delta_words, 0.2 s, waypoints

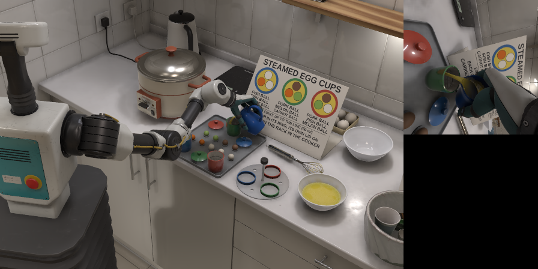R 187 1158 1672, 54 82 -22, 42 -3 91, 64, tips 18 5 126, 22 82 126, 4 85 126, -13 79 122, -27 88 110. Base. Camera 1236, 0 59 81, 100 0 0

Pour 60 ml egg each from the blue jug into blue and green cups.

R up 1 tipright 1 close 15t499539494i499477496m500487498r500495499l500501500 B500500500
